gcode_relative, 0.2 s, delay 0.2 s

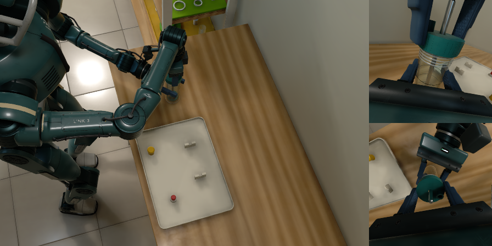R 481 78 161, 0 0 -100, -15 99 0, 60. L 498 69 90, 89 -44 -9, -45 -90 0, 53. Base. Camera 453 -699 1404, 5 43 -90, 100 -2 4

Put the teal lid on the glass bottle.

T1 G91 G1 X-0.5 Y0.1 Z-3.3 A0.0 B0.0 C0.0 S50.7
T2 G91 G1 X0.0 Y0.0 Z0.0 A0.0 B0.0 C0.0 S43.3
